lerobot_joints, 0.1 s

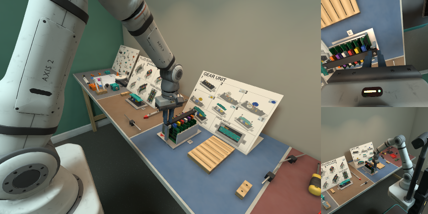R joints -10 24 115 0 42 -71, 522 80 130, 0 0 -100, -99 17 0, 15. Torso joints 484. Base. Camera 171 -338 517, 51 70 -51, 82 -58 3
{"j1.pos": -9.7, "j2.pos": 23.5, "j3.pos": 114.7, "j4.pos": 0.4, "j5.pos": 41.9, "j6.pos": -70.8, "grip.pos": 14, "t1.pos": 484.4, "forward.pos": 0.0, "left.pos": 0.0, "turn_left.pos": 0.0}

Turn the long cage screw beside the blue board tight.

{"j1.pos": -9.7, "j2.pos": 23.6, "j3.pos": 114.6, "j4.pos": 0.3, "j5.pos": 42.0, "j6.pos": -102.6, "grip.pos": 14, "t1.pos": 484.4, "forward.pos": 0.1, "left.pos": 0.0, "turn_left.pos": 0.0}
